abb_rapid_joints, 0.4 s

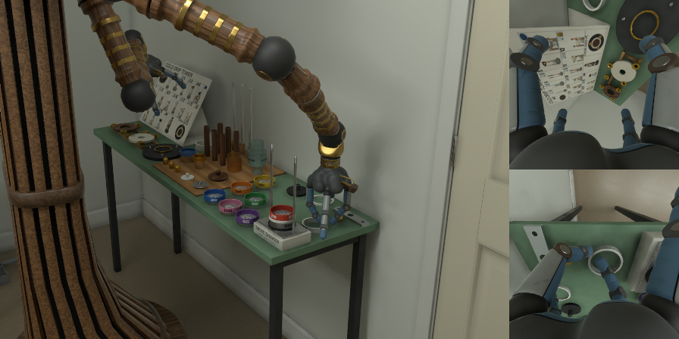R joints 40 69 -127 68 81 -49 -108, 684 -320 35, 0 0 -100, -83 56 0, 15, tips 0 -17 179, 146 0 158, 0 17 179, -146 0 157. L joints -64 31 132 132 -5 -79 -9, 396 581 246, 39 42 -82, -23 -82 -53, 195, tips 0 110 179, 110 0 179, 0 -110 179, -110 0 179. Torso joints 533. Base. Camera -257 -1940 951, 37 85 -37, 92 -39 0
T_ROB_R: MoveAbsJ [40.1,68.8,-126.9,67.8,80.8,-48.8,-107.8], vmax, fine, tool0;
T_ROB_R: g_MoveTo 14.9;
T_ROB_R: Set_thumb [0.0,-17.0,179.2];
T_ROB_R: Set_index [145.7,0.0,157.7];
T_ROB_R: Set_middle [-0.4,17.5,178.7];
T_ROB_R: Set_ring [-145.8,0.0,157.5];
T_ROB_L: MoveAbsJ [-63.6,31.3,131.8,132.1,-5.2,-78.8,-9.5], vmax, fine, tool0;
T_ROB_L: g_MoveTo 195.4;
T_ROB_L: Set_thumb [0.0,109.7,178.8];
T_ROB_L: Set_index [109.8,0.0,178.8];
T_ROB_L: Set_middle [0.0,-109.8,178.8];
T_ROB_L: Set_ring [-109.8,0.0,178.8];
Set_torso [532.7];
Set_base [0.0,0.0,0.0];

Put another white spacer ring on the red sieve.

T_ROB_R: MoveAbsJ [39.3,67.0,-126.8,65.2,80.4,-48.1,-108.7], vmax, fine, tool0;
T_ROB_R: g_MoveTo 1.9;
T_ROB_R: Set_thumb [0.0,-8.8,179.4];
T_ROB_R: Set_index [145.0,0.0,158.4];
T_ROB_R: Set_middle [-0.4,11.4,178.9];
T_ROB_R: Set_ring [-145.2,0.0,158.2];
